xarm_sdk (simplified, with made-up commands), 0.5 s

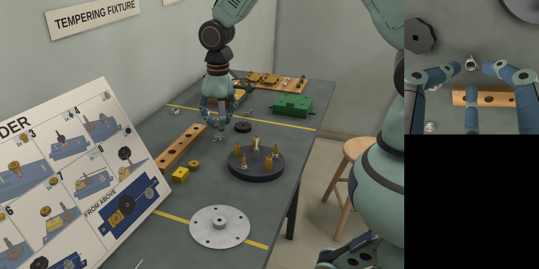R 434 -3 907, -1 0 -100, 46 89 -1, 34, tips 0 -25 147, 21 12 147, -21 12 147. Base. Camera 78 790 1357, 40 -77 -49, -90 -44 -4
arm.set_servo_cartesian([433.7, -3.3, 907.2, -179.6, -0.5, 152.7])
arm.set_gripper_position(201)
arm.move_thumb(0.0, -25.1, 147.0)
arm.move_index(21.5, 12.1, 147.0)
arm.move_middle(-21.2, 12.2, 146.8)
base.move(0.0, 0.0, 0.0)

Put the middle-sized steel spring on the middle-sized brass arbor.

arm.set_servo_cartesian([437.0, -3.6, 895.2, -179.9, -0.1, 150.7])
arm.set_gripper_position(200)
arm.move_thumb(0.0, -25.2, 147.0)
arm.move_index(21.5, 12.2, 147.0)
arm.move_middle(-21.3, 12.3, 146.8)
